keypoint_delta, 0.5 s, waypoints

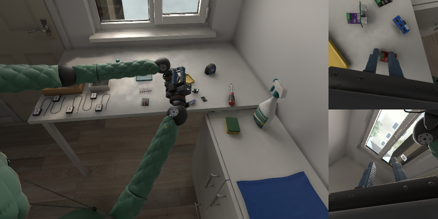R 69 483 677, 6 -39 92, -68 66 32, 38. L 101 728 793, 52 83 -19, -34 0 -94, 23. Camera 746, 0 74 68, 100 -1 0

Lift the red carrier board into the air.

R500500500 L500489500507501522491501479
